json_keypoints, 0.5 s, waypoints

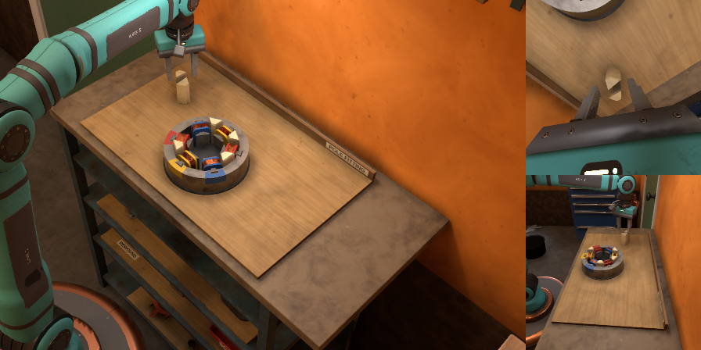R 584 327 112, 0 0 -100, -98 18 0, 50. Camera 119 -855 1197, 34 56 -76, 88 -47 5
{"arm": {"points": [583.7, 327.2, 231.6, 618.4, 320.7, 111.7, 549.4, 333.0, 111.5]}}

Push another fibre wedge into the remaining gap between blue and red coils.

{"arm": {"points": [583.0, 327.3, 204.8, 617.7, 320.8, 84.9, 548.7, 333.1, 84.7]}}
